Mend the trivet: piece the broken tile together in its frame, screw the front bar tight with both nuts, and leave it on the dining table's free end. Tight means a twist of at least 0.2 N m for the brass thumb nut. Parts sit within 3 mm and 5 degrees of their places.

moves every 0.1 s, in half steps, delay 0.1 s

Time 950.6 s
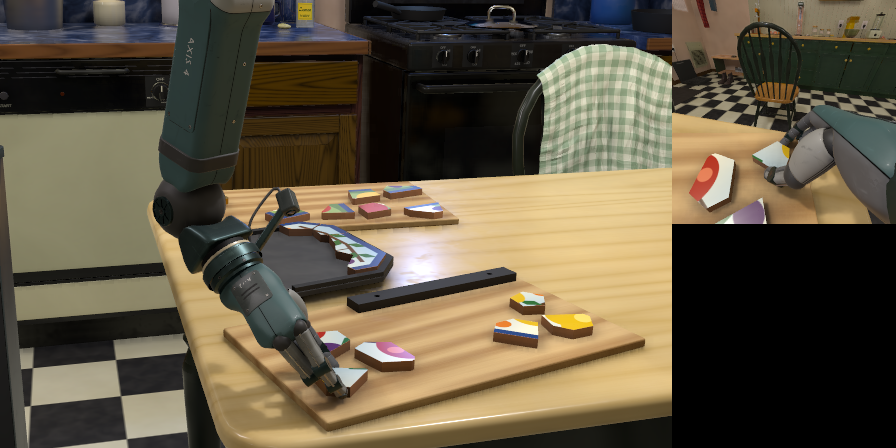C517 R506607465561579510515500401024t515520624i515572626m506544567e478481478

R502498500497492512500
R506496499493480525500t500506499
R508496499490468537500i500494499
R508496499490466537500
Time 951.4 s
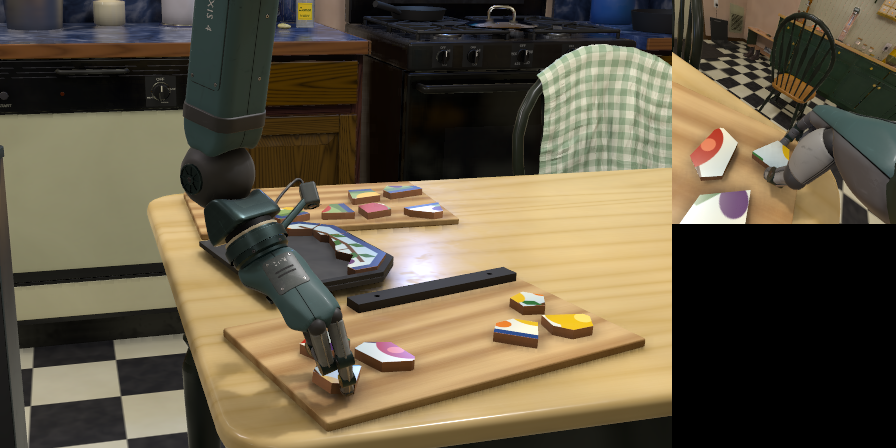C517 R506605465529595514544500410024t515519624i515573626m507544565e480469477

R503438510495484513500
R503434524493468523500t501507499i501493499
R504442540490450535500
R505462558488436540500t501508499i501492498m500501499
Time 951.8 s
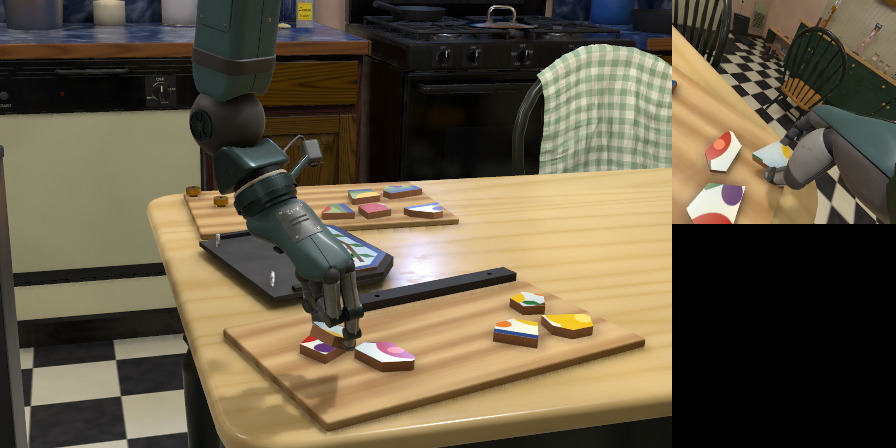C517 R506592469510599513563504422024t515519624i515573626m507544565e483452480

R504482570488428540500t501510499i501491498
R503494578488424540500t500511498i501489498m500501499
R501500582490420537500t500512498i501488498m500500499
R499502583490418535500t501514498i502487498
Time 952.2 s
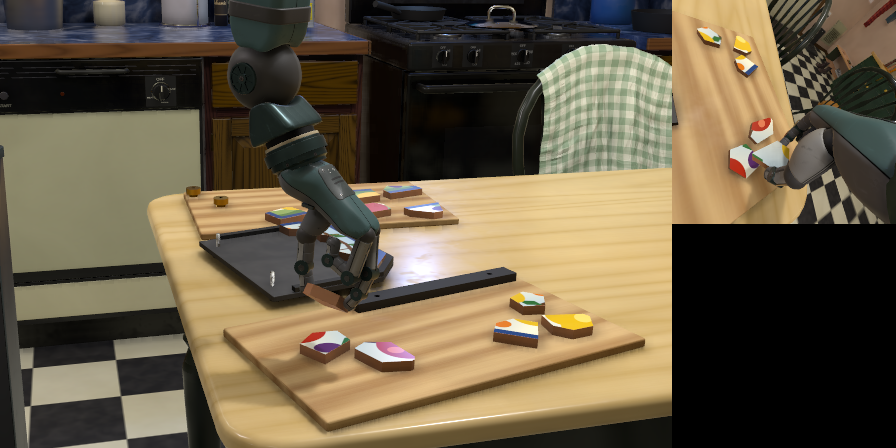C517 R504590484477597500591522466024t515520624i515572625m506545564e489444491

R500502585492416533500i502487497m500500499
R498502585491414531500
R496502585493412531500
R494502585495410531500
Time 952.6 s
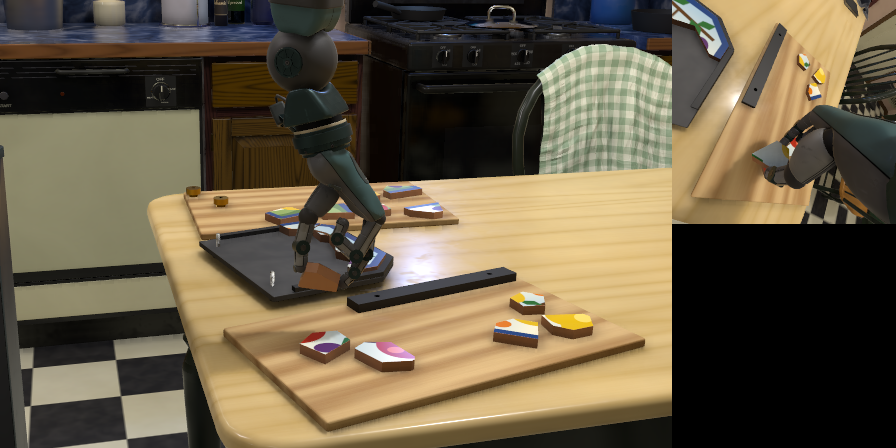C517 R503590500463589473587543523024t515520624i516572625m507545563e495442505

R494502585495408529500
R490502586497408527500
R487502584499408526500
R487502580501408526500
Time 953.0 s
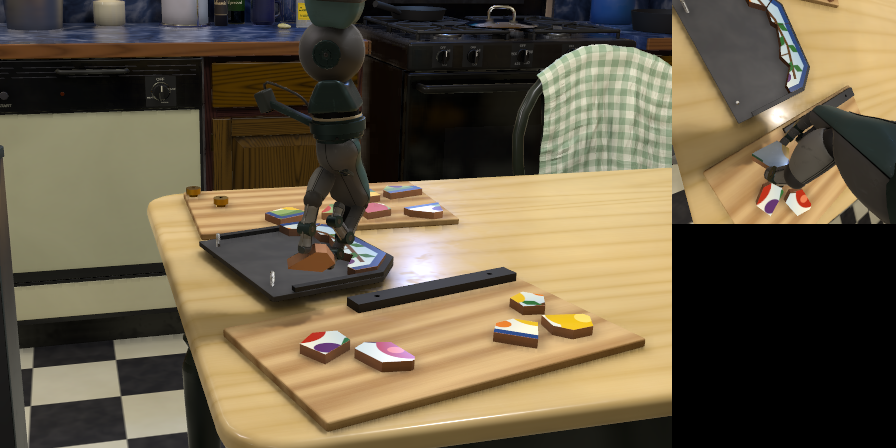C517 R501590517474581448544558569024t515520624i516572625m507545563e499443523

R487500578501408526500
R486500576503406526500
R484500572505408526500
R484500570507410525500
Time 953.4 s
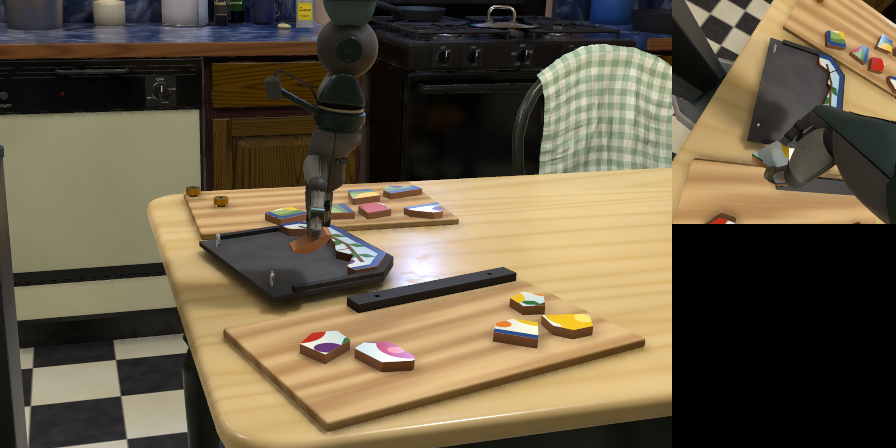C517 R499590534499580439479559578024t515520624i516572625m507545563e499444542

R486500568509410527500
R487498566509412529500
R489498564511414529500
R491498563514416531500
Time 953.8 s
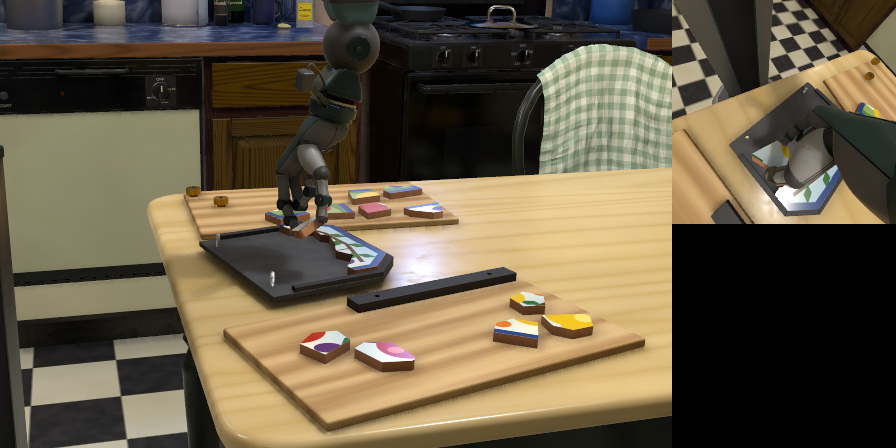C517 R496590549519585451424544548024t515520624i516572625m507545563e496447559

R491498565514418533500t503513497
R493502565516420534500
R495508563516424534500
R496520553518430536500
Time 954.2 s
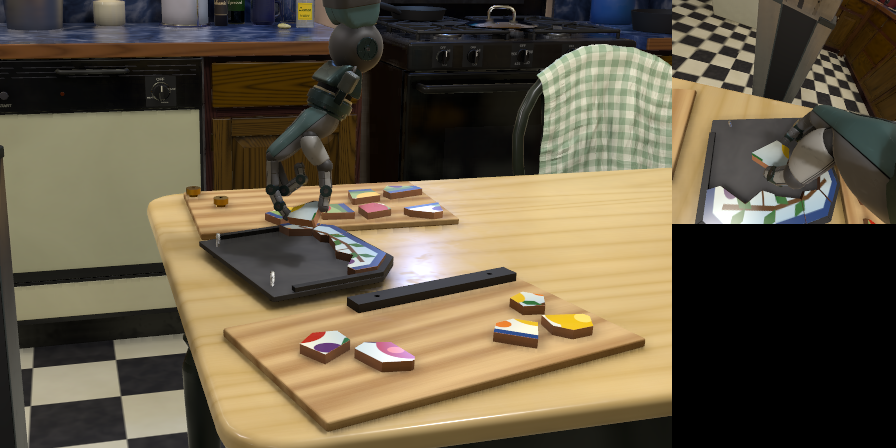C517 R495591564519595473402519498024t516520624i516572625m507545563e492452571

R499530544518440534500
R501530528515456526500
R502522516510474519500
R501512506505488509500t500511498i500489498
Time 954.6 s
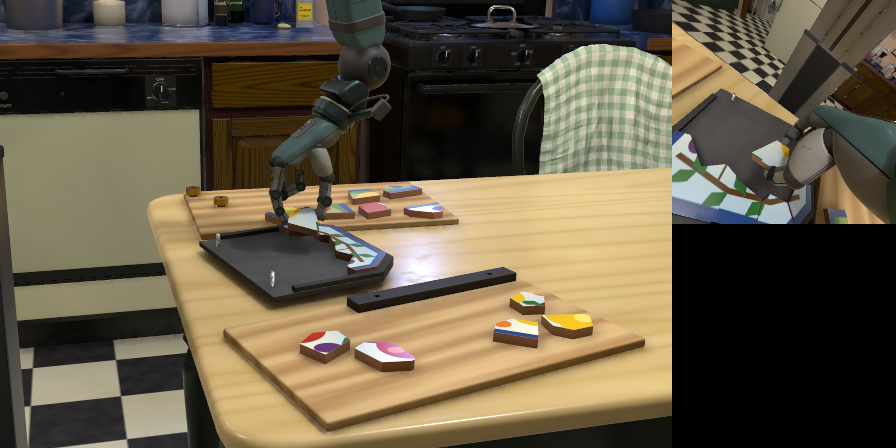C517 R494597572505599488406501466024t516520624i516572625m507545563e490462576

Rt500507499i500493499
Rt500505499i500495499m500500501
Ri501494499
Rm500499502
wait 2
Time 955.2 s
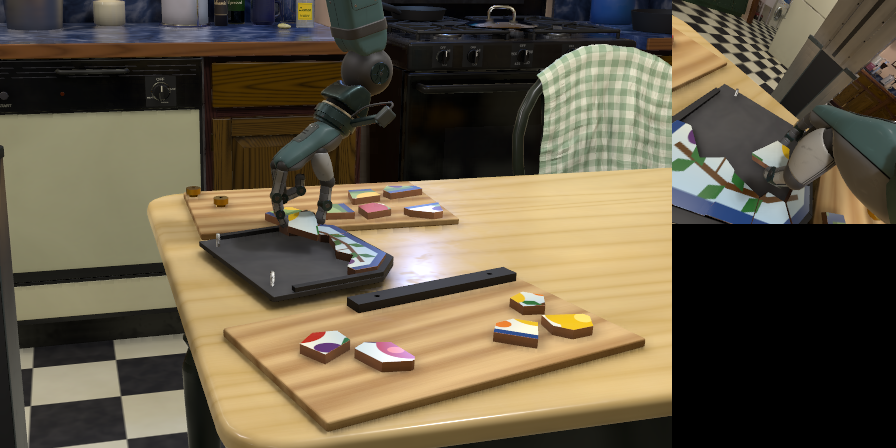C517 R494598572504599488407500464024t516519624i515573625m507544565e490463576

R500502500
R500506500502498500500
R500512500
R500520502502496502500
R500526502
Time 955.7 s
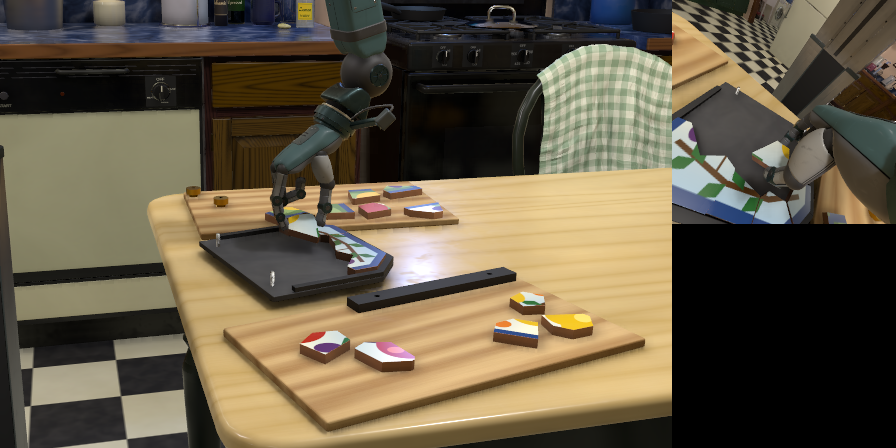C517 R494599572504599489407500463024t516519624i515573625m507544565e490466576

R500528500
R500524500
R500518500t500505500i501495500
R502508500t500501500i500499500
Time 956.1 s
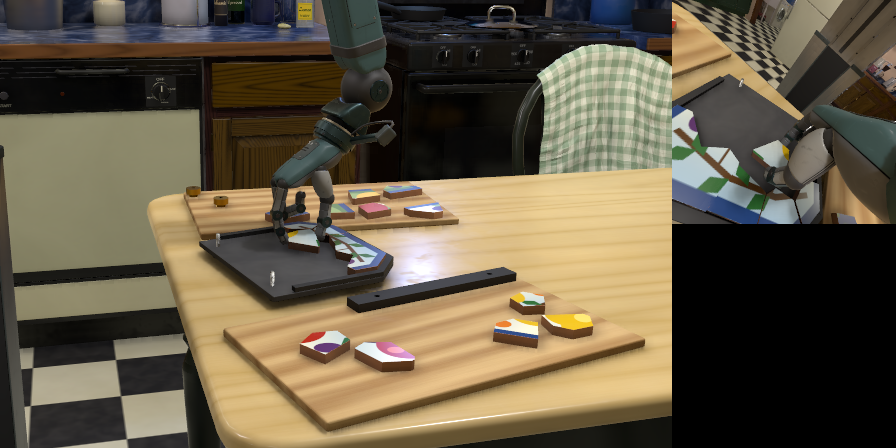C517 R494605572504599490407500462024t516519624i515573625m507544565e489471576

Rt500499500i500501500
Rt500497500i500503500
Rt500496500i500504500
hold
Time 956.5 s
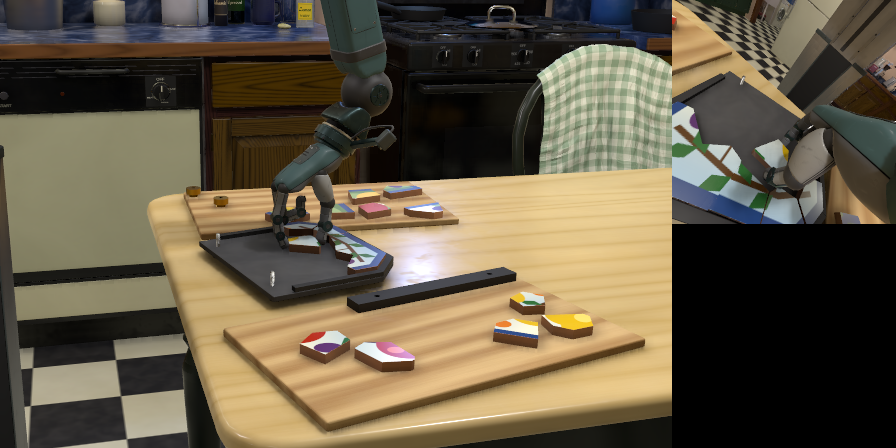C517 R494606572504599490407500462028t516517624i515575626m507544565e489472575

Ri500503500m500499504
Ri500502500m500500506
Rt499500500m500500506
Rm500500505
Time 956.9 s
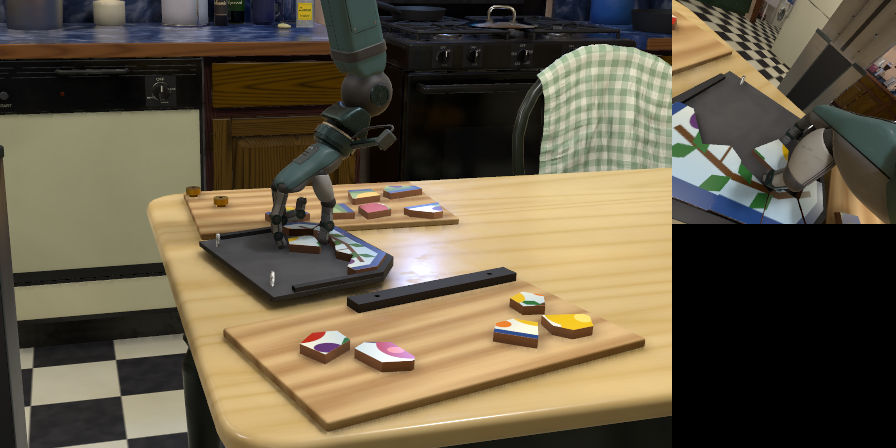C517 R494606572504599490407500462031t516515624i515578626m507544570e489471575

hold
Rm500500502
R500498500
R500490500
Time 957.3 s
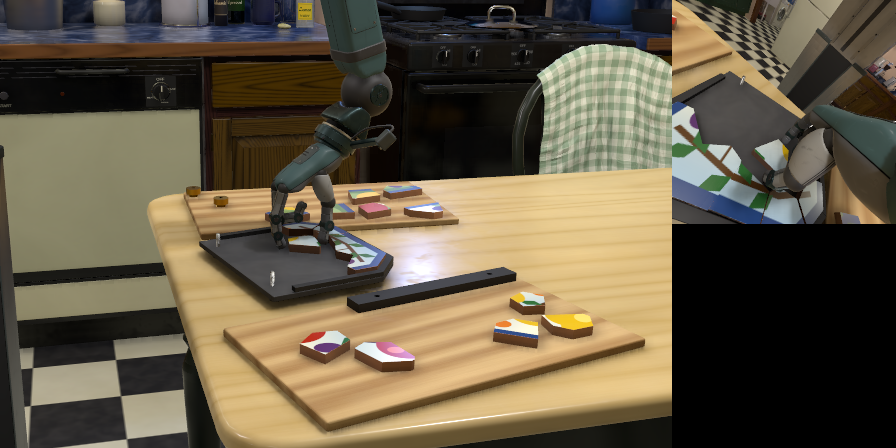C517 R494605572504599490407500462031t515515624i515578626m506543574e489471575

R498482500500500498500
R498480498503500492500
R498482498508502485500
R494488499511502477500
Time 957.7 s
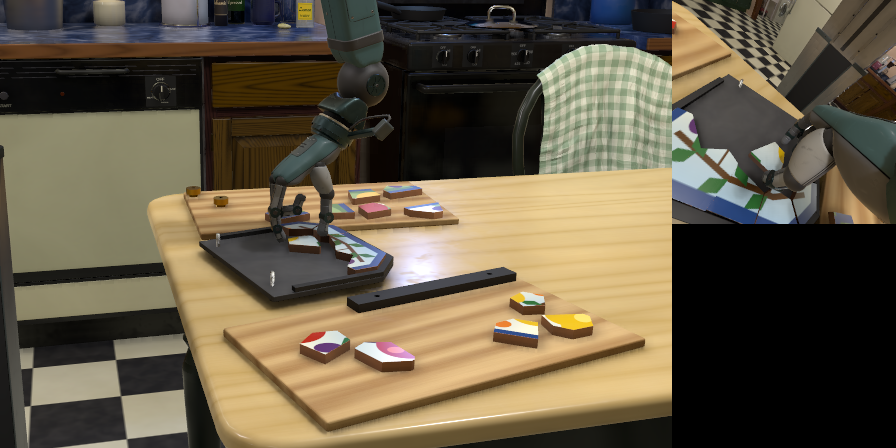C517 R494602572510599493407506463031t515515624i515578626m506543574e490464576

R492492499515502472500
R494500499512502479500
R498510498505502489500
R500516498
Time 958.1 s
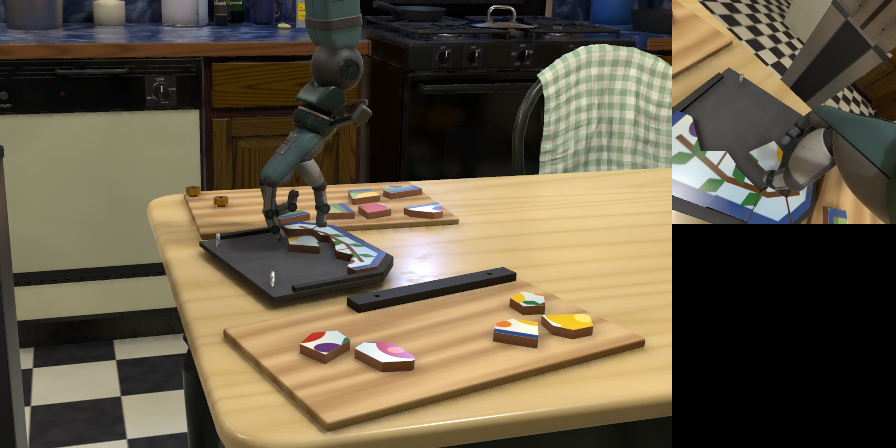C517 R493602572525597500409523465031t515515624i515578626m506543574e489458576

R500514500
R500508500
hold
hold
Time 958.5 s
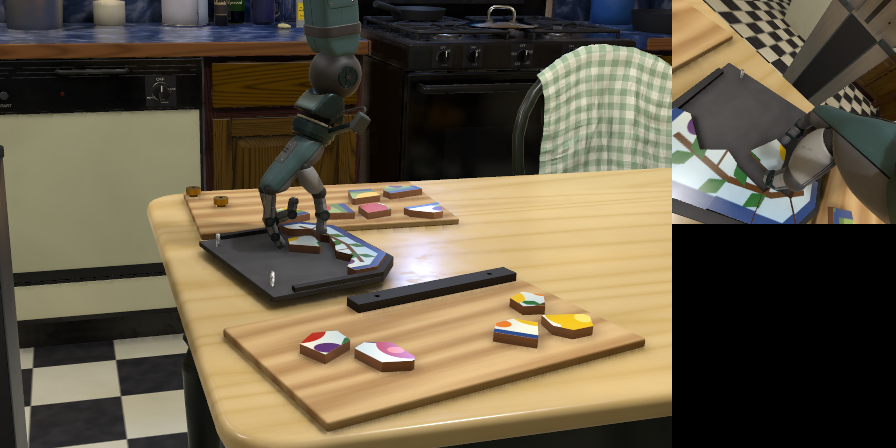C517 R493604572525597500409523465031t515515624i515578626m506543574e489460576

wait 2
R502500498
hold
R504500498500502500500
R506500499
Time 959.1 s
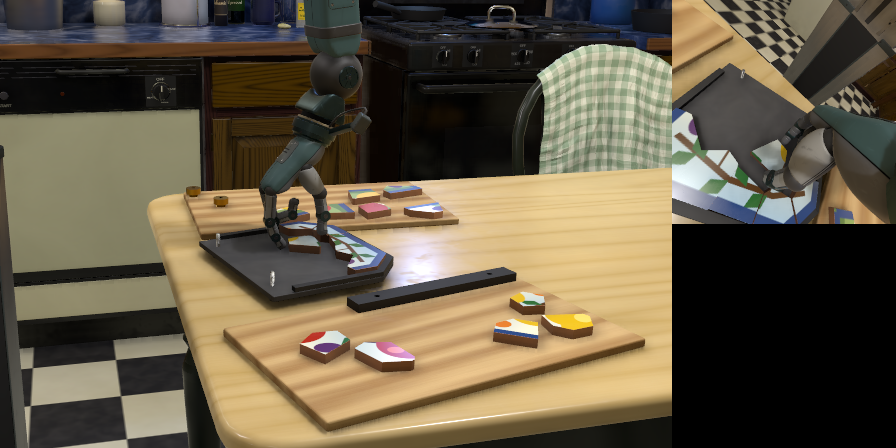C517 R494604572525597500409523466031t515515624i515579626m506543574e490460576

R510500501
R514500502
R519500504500502500500
R521498506
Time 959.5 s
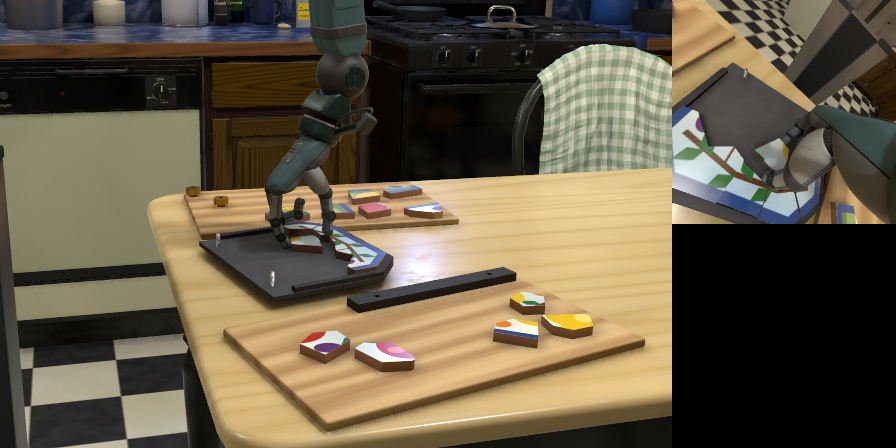C517 R497604573524597500409523467032t515515624i515579626m506543574e490461575

R517498504500502498500
R513500505
hold
R502500500500500500500
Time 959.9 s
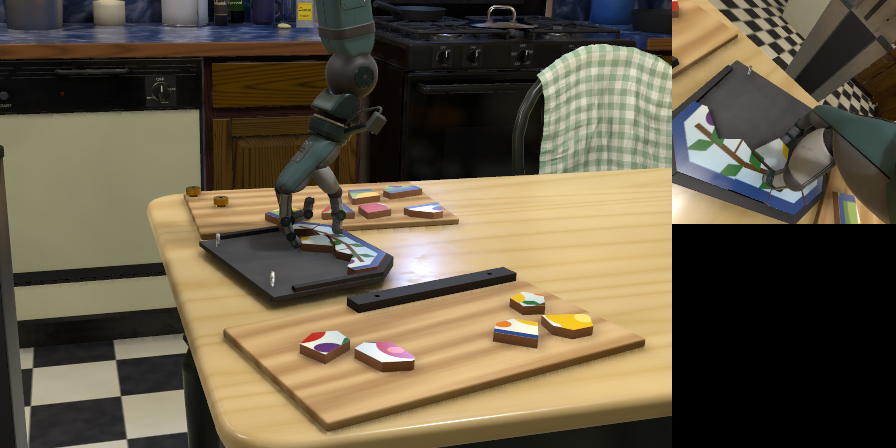C517 R499604573525597499408523468032t515515624i515579626m506543574e490462575

hold
hold
hold
R498500502
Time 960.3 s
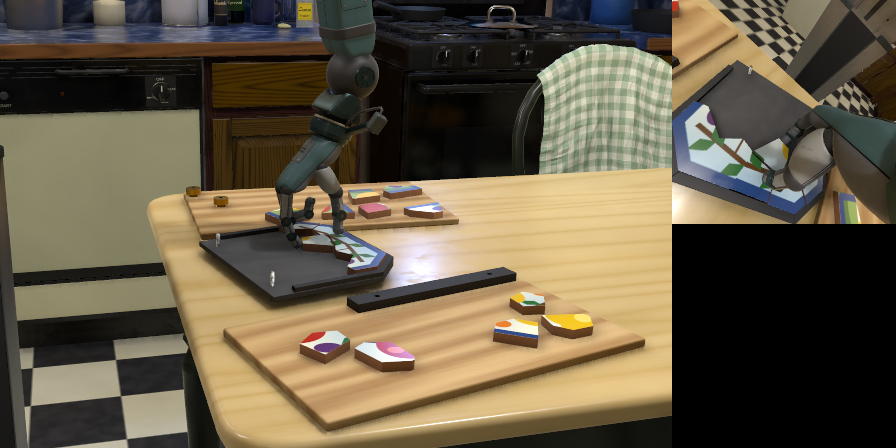C517 R499604573525597500408523468032t515515624i515579626m506543574e490462574

R496500504500498500500
R496500504
R500500504
hold
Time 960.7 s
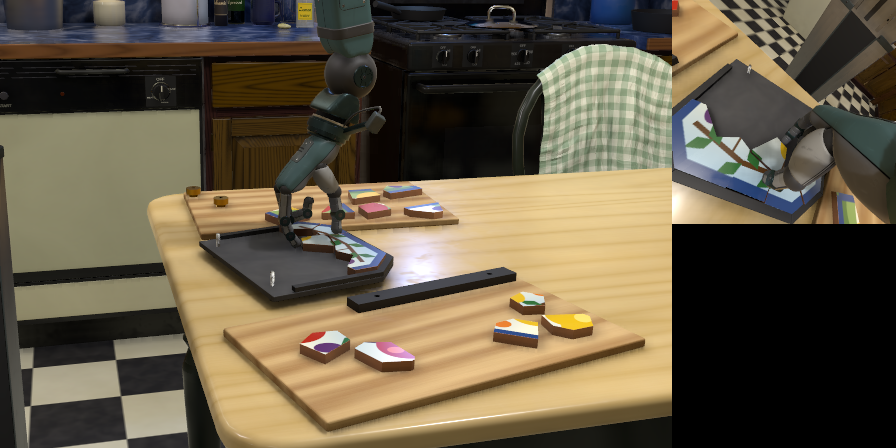C517 R499604574525597500409523467032t515515624i515579626m506543574e490462575

R504500502
hold
hold
hold
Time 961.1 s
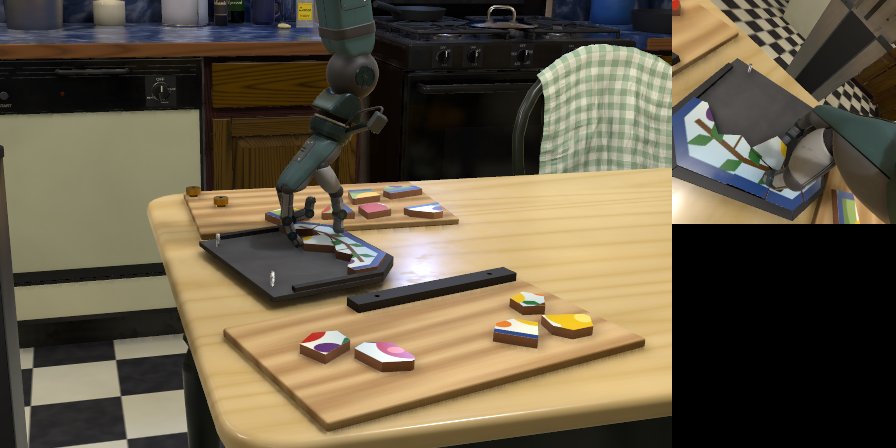C517 R500604574525597500409523467032t515515624i515579626m506543574e490462575

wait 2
R500490500
R500480500
R502462500500506496500
R504448496497516492500t500498500i500502500
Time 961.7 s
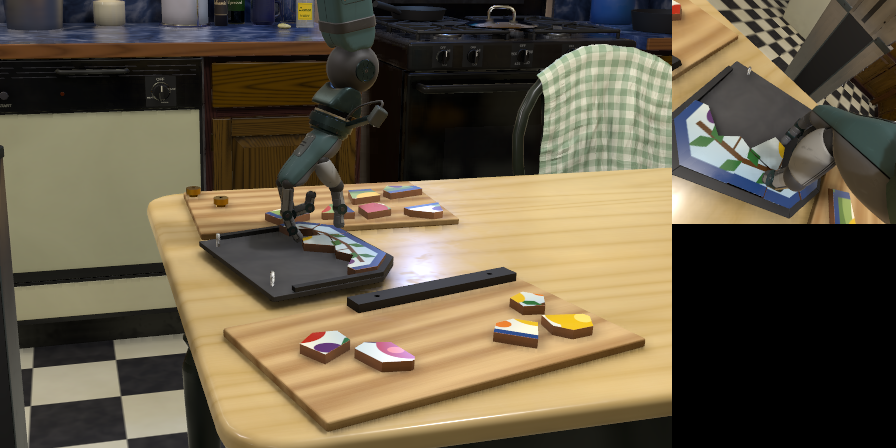C517 R500599574526597499408524468032t515515624i515579626m506543574e490457575

R513452490494534485500
R522468483491552477500
R534486476491568473500
R541498471493574473500
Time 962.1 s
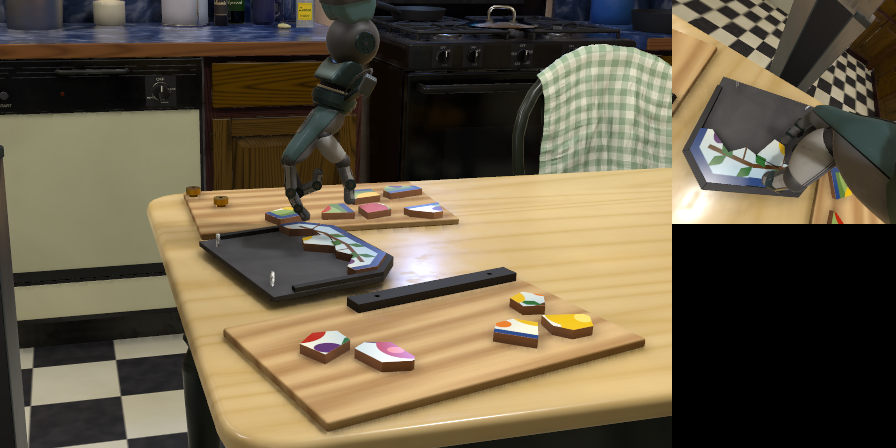C517 R505592570537591483407538500034t515513624i515580626m506543574e491449572

R549502468495578472500
R551502468497580474500
R551502468497580476500
R552502466499582476500
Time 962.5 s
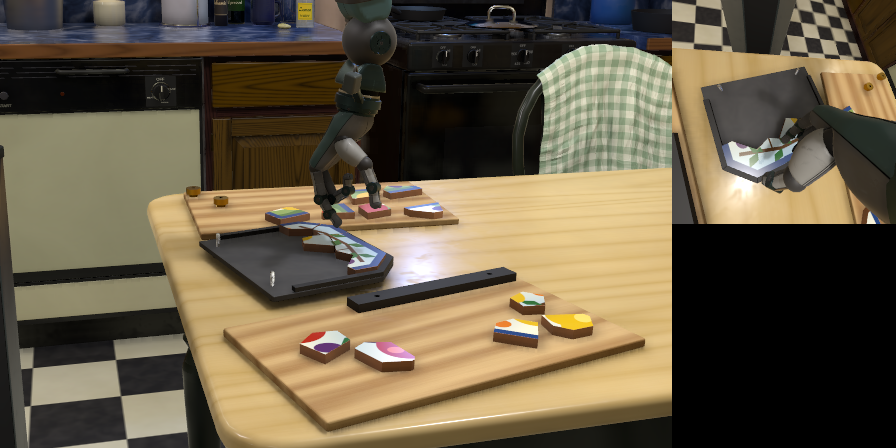C517 R515592563536583458431554548034t515513624i515581626m506543574e494449564

R554500466501582476500
R554500464503582477500
R554500464506582479500
R556500461508582479500
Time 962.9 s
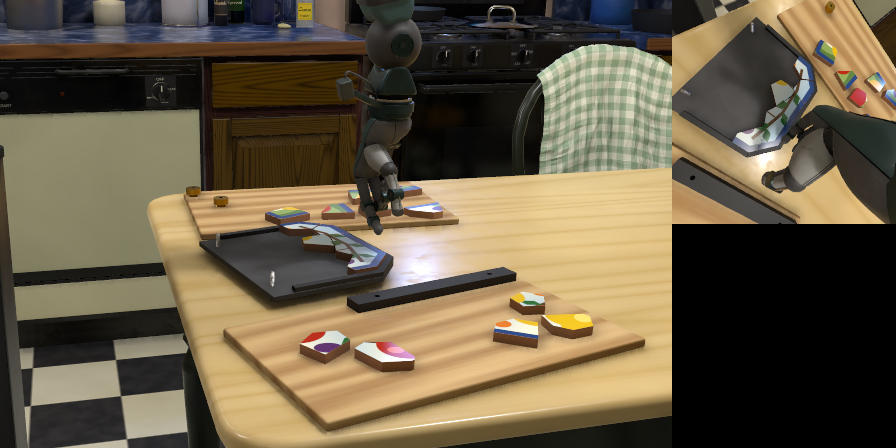C517 R527592554518580442481560578034t515513624i515581626m506543574e498450555

R556500459510582479500
R556498459512582479500
R554498460514582478500
R554498458516580480500
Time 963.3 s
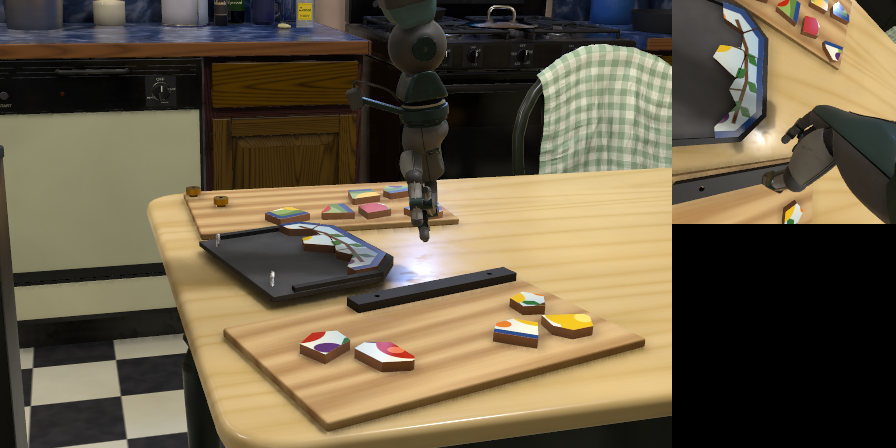C517 R538592546495584446538552577034t515513624i515581626m506543574e500451546

R553498456518580480500
R553498454522580477500
R553498454524578477500
R551498452526576479500
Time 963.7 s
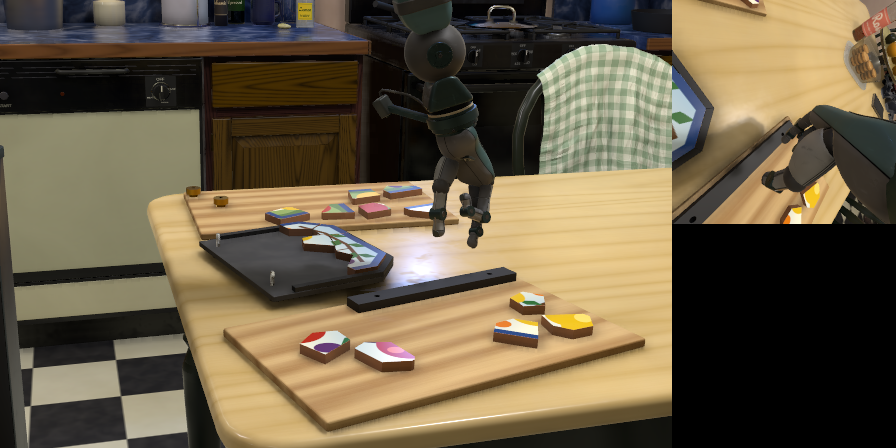C517 R549592537482593467583532546034t515513624i515581626m506543574e501453537

R549498452528574479500
R547498452530572477500
R547502452531572474500
R545508453533570474500
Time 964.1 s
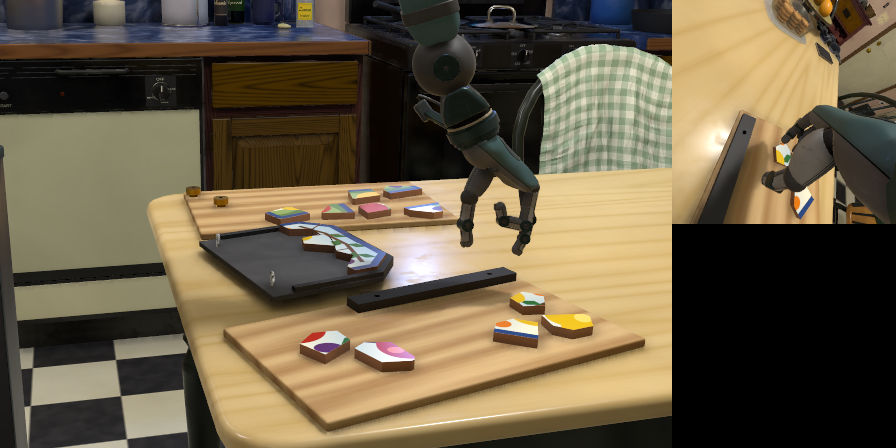C517 R560592529488599497599512500034t515513624i515581626m506543574e501456528

R537522456534564476500
R530532462534558476500
R517532474528544481500
R506526485519528486500
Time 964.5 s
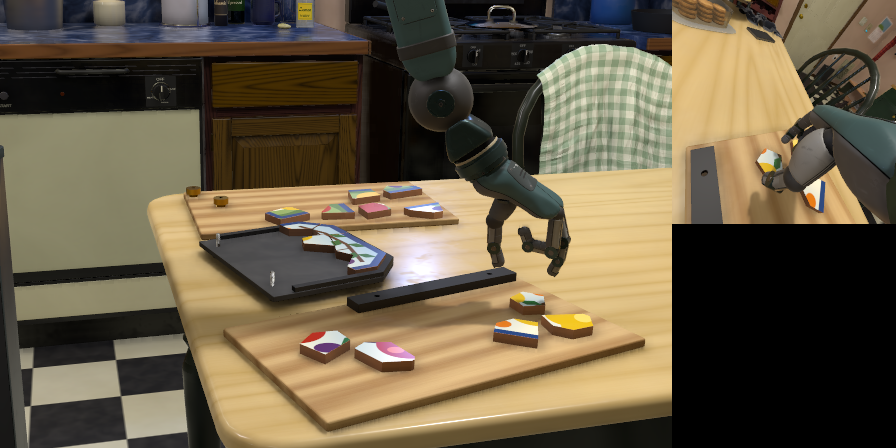C517 R567598522508597521592501460034t515513624i515581626m506543574e501466523

R503514494509514493500
hold
R500500498
hold
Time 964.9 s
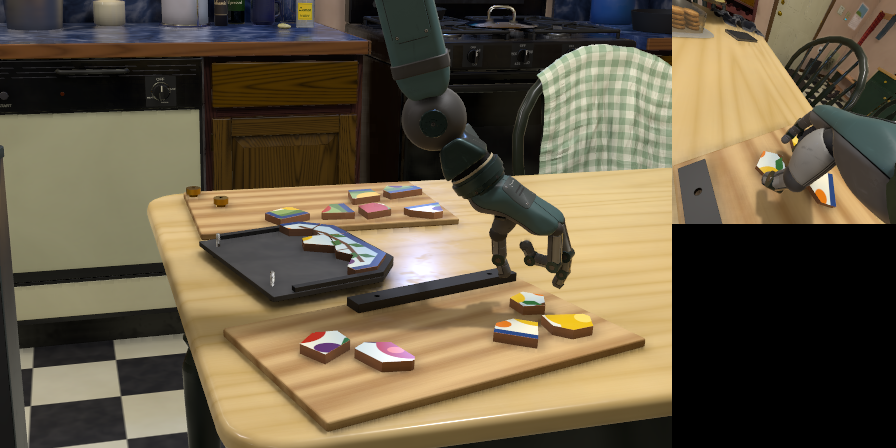C517 R567599521512596525589500454034t515513624i515581626m506543574e500468522

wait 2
R500502500
R500508500
R498518500
R498526498
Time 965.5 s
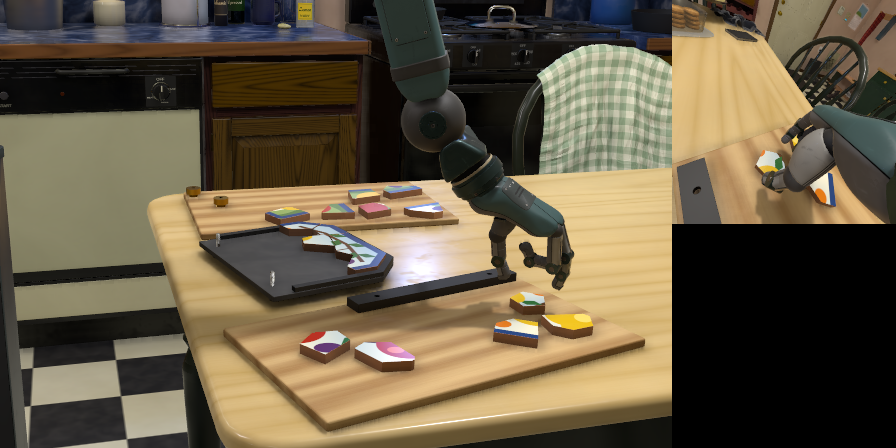C517 R567600521512596525589500454034t515513624i515581626m506543574e500470522

R500528498
R500528498t500501500i500499500
R500520500500500498500t501506500i501495500
R500512500t500501500i500499500
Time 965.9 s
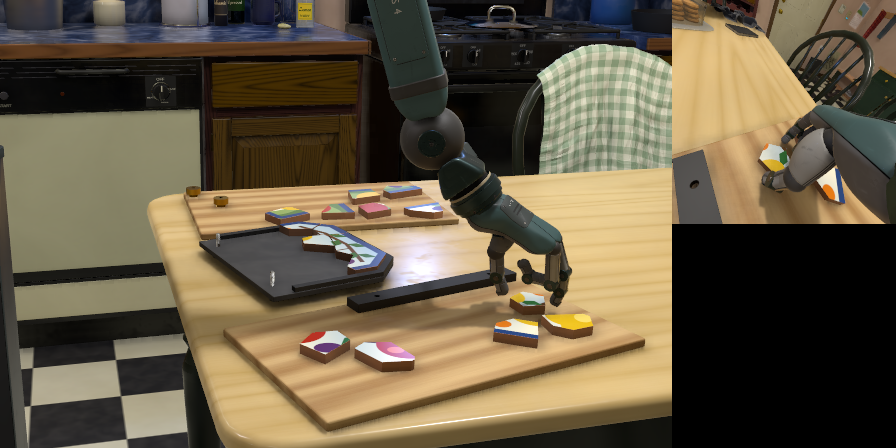C517 R567606521512596525589500454033t515513624i515580626m506543574e499476522

R500504500t500506500i500495500
Rt500499500i500501500
Rt500504500i500495500
Rt500504500i500494500
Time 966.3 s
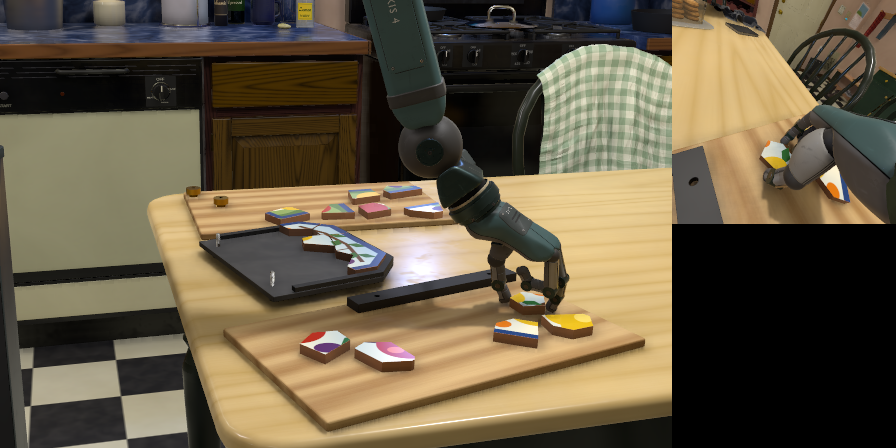C517 R567607521513596524589500454028t515517624i515576626m506543574e499477522

hold
Rt499500500i500498500
Rt500505499i501494499
Rt500510498i501489497m500500497
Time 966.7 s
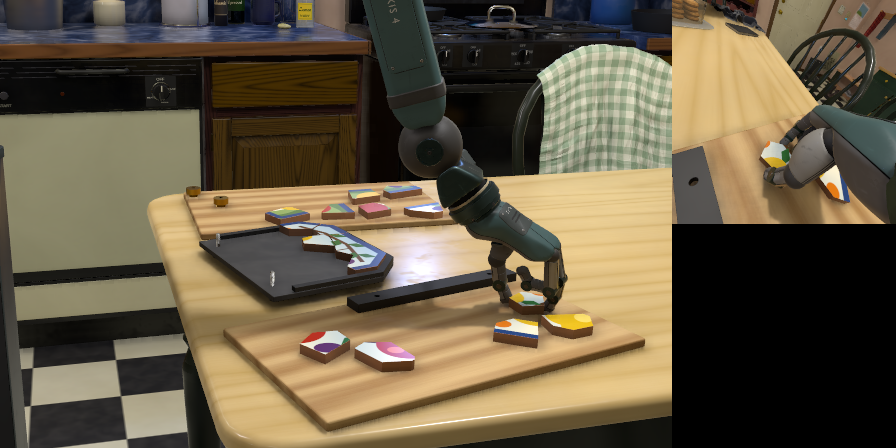C517 R567607521513596524589500454024t515519624i515573626m507543574e499477522

Rt501514498i501487497
Rm500500497
Rt501514498i501488498m500500497
Rm500500497
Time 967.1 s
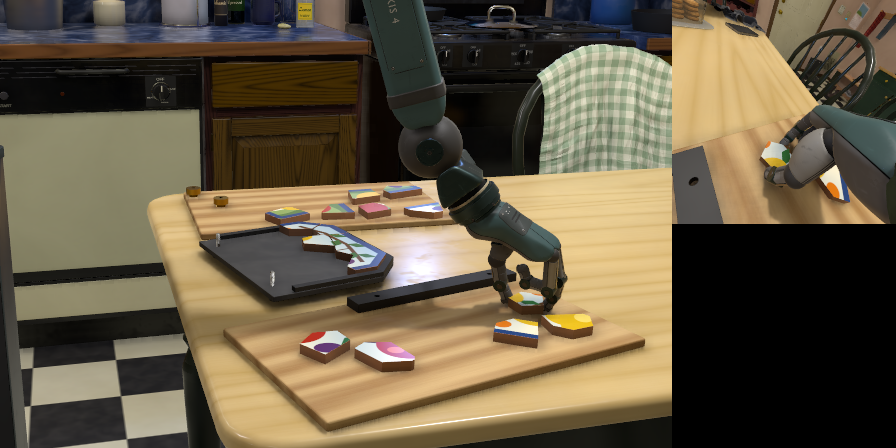C517 R567607521513596524589500454022t515520624i515571625m507544570e499477522

Rm500500497
hold
R500500500496494502500i502487497m500500497
R502500502491486505500
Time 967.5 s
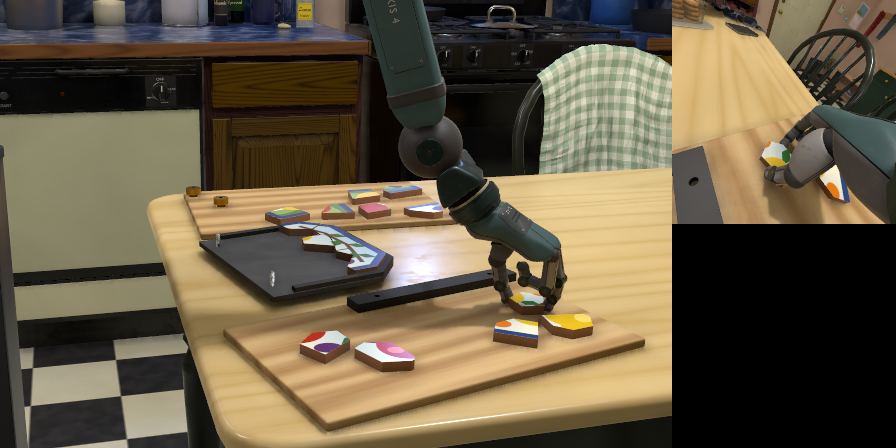C517 R567607521512596524590500456022t515520624i515572625m507544566e499477522

R502498504479470508500m500500497
R503498506467454510500
R503500508461444508500
R503500508458442507500m500501499
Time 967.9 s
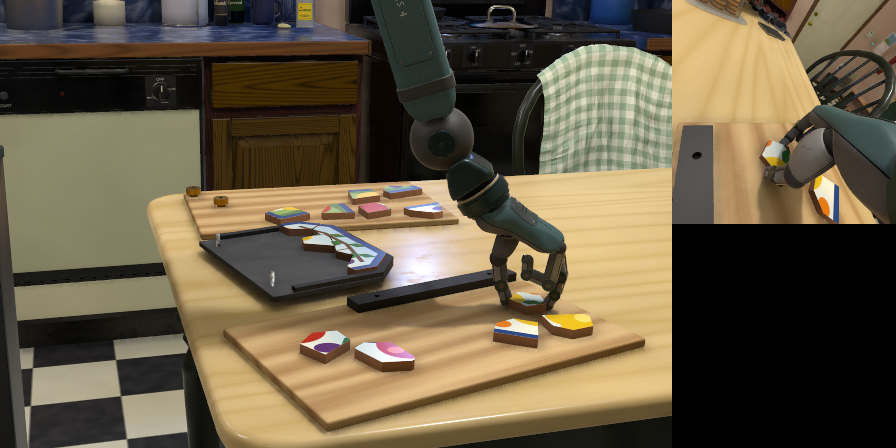C517 R567607521501600504599499485022t516520624i515571625m507544564e500476524

R499500508458440501500
R499500508455440497500
R497502506457444493500
R494504505460450488500
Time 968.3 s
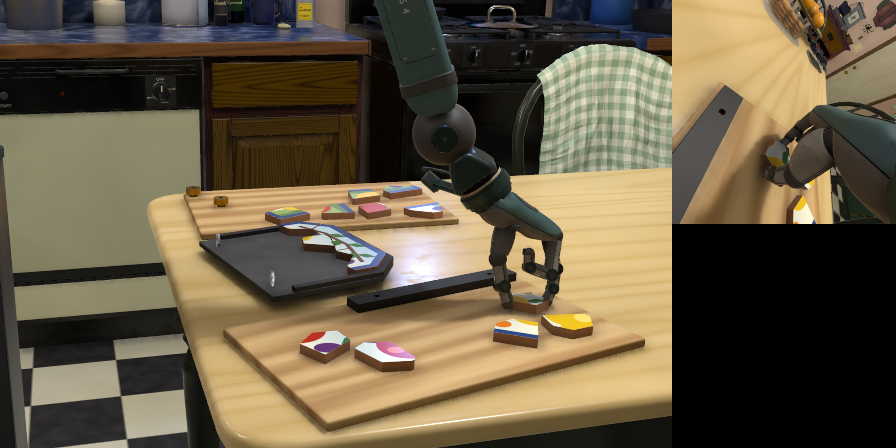C517 R567607522508596473596500528022t516520624i515571625m507545563e500476527

R494502505471466489500
R496494502485482494500
R496474502494492497500
R494454505
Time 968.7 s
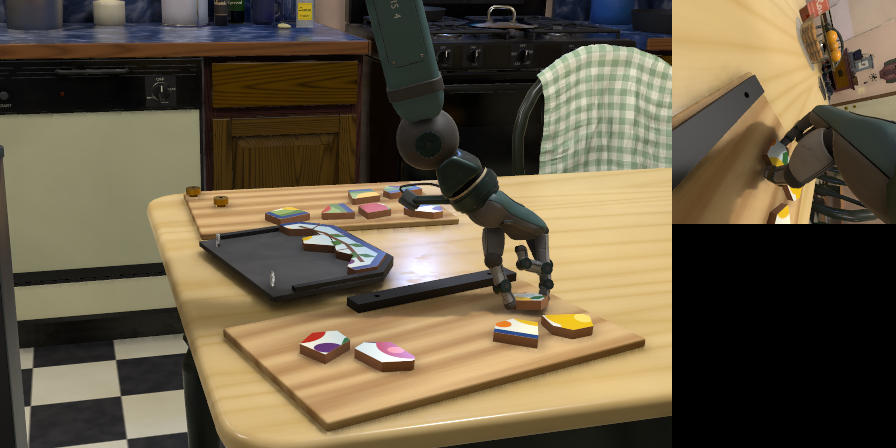C517 R567605522519591462590500544022t516521624i515571625m507545563e500474528

R481448512498496500500
R463452524496492498500
R434470544496486496500
R412488560496482496500
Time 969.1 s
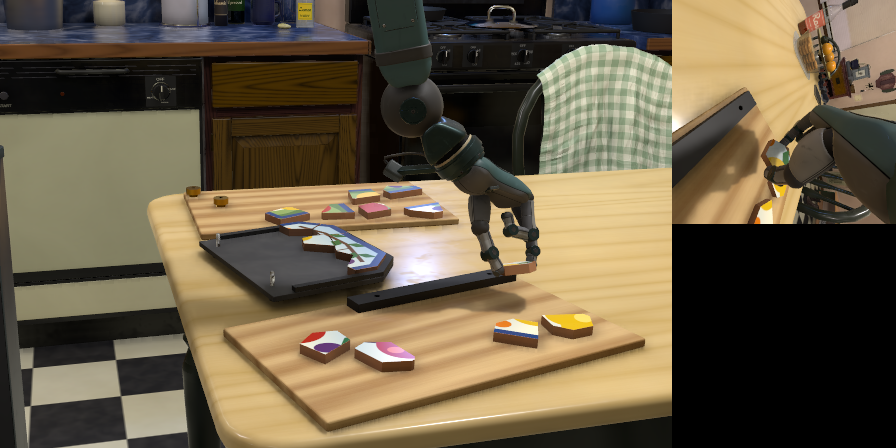C517 R559595528523589461587499549022t516521624i515571625m507545563e501462531

R395500570494480499500
R389502573494476499500
R388502575494474497500
R386502577496474496500
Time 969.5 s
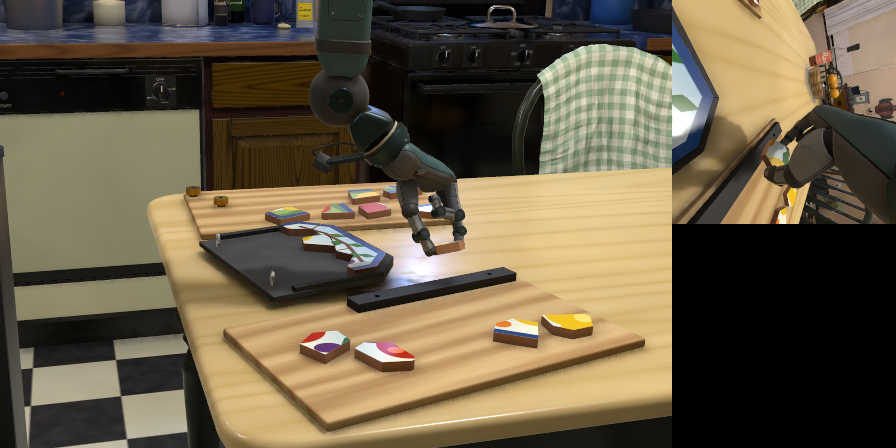C517 R536595543532587462577500564022t516521624i515571625m507545563e501459542

R386502577496472496500
R386502575495468494500
R386502575495466494500
R386502575497464494500
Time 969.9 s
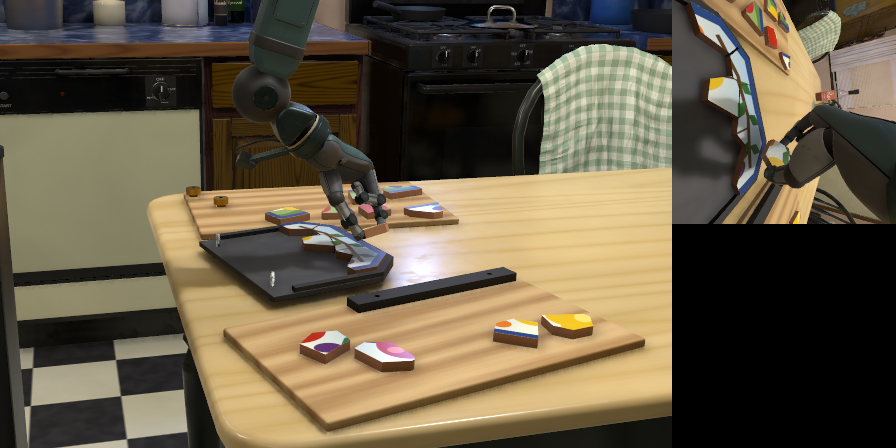C517 R512595559543584467561500580022t516521624i515571625m507545563e497463558

R386504575497460494500
R389504573497458494500
R403508565497460494500
R418512554497464494500
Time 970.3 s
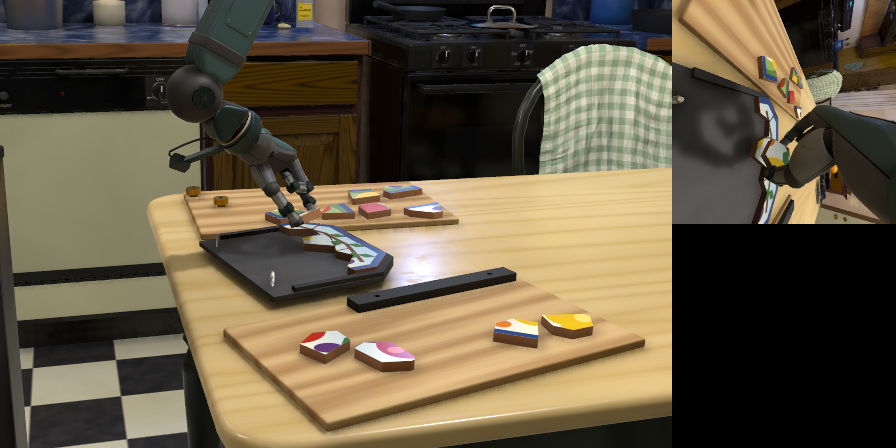C517 R490596574555581480535500594022t516521624i515571625m507545563e488472577

R442514537500474496500
R468510522500486498500
R487506510
R494502505500498500500t499513497
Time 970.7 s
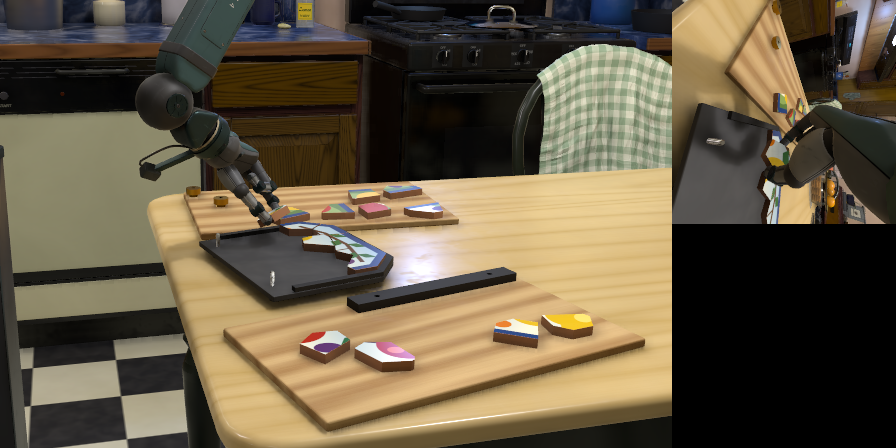C517 R482598579559580486523500597022t516521624i515571625m507545563e482476585

R498500502
hold
hold
R500502500
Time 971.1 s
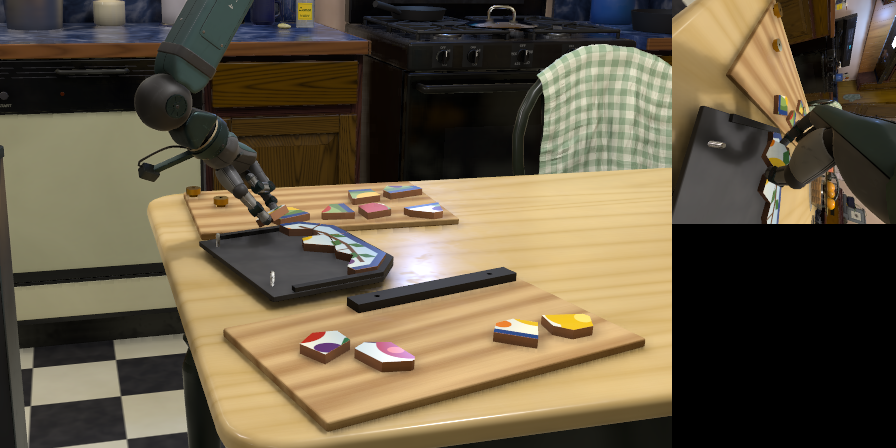C517 R482598580559580487522500598022t514521624i515571625m507545563e482476585

R500506500500500498500
R500514500500498498500
R500522500500498498500
R500528500
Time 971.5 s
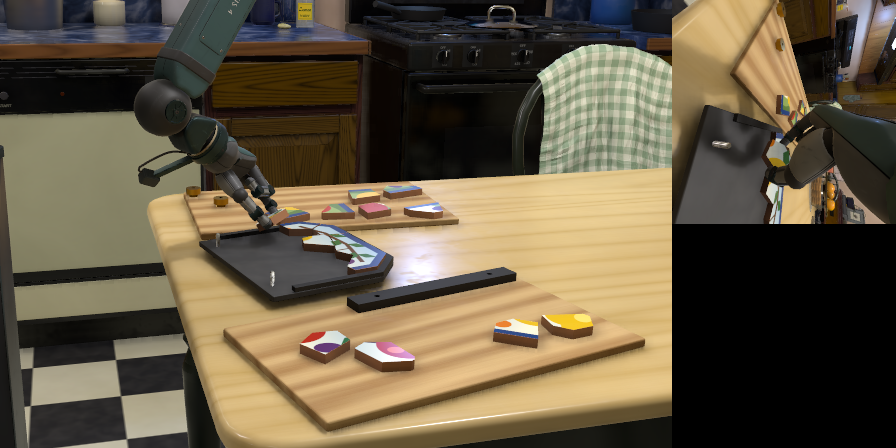C517 R482601580560579487521500598022t514521624i515571625m507545563e481479585

R498528500t502513497
R498522500
R500514500t501510498i501491498
R500508500t500503500i500497500
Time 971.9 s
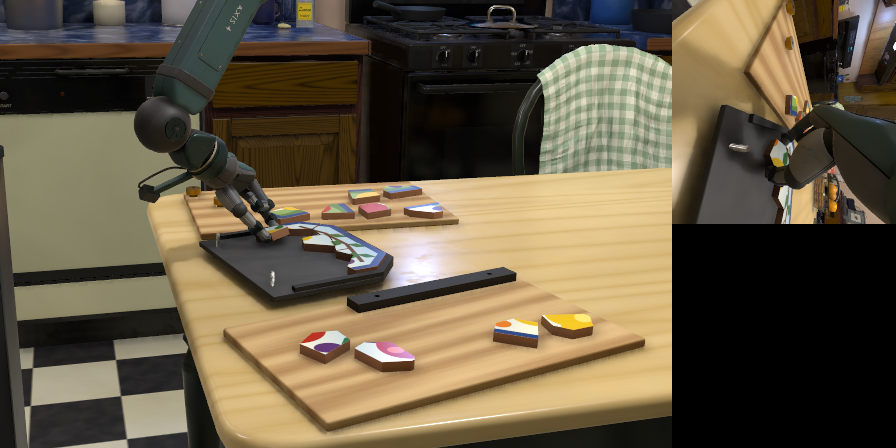C517 R481606580560579487521500598021t515522624i515571625m507545563e480484584

Rt499498500i500502500
Rt499496500i500504500
Rt499495500i500505500
Rt500497500m500500501
